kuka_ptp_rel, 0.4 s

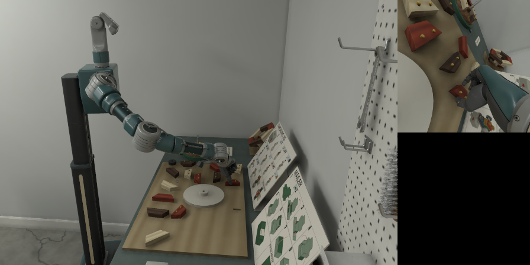R joints 52 46 -66 58 111 -48 -101, 642 -269 897, 38 -5 -93, 14 99 0, 20, tips 15 23 124, 15 72 125, 6 43 74, -10 40 66, -21 39 59. Torso joints 834. Base. Camera 328 -1614 1648, 11 93 -35, 99 -12 0

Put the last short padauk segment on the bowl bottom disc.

PTP_REL {A1 -0.42, A2 -0.44, A3 0.27, A4 -0.82, A5 0.18, A6 0.06, A7 -0.80}
GRIP(11.7)
SET_thumb({thumb_x 0.6, thumb_y 6.0, thumb_z -0.3})
SET_index({index_x 0.6, index_y -6.9, index_z -0.6})
SET_middle({middle_x 0.0, middle_y -0.1, middle_z -1.1})
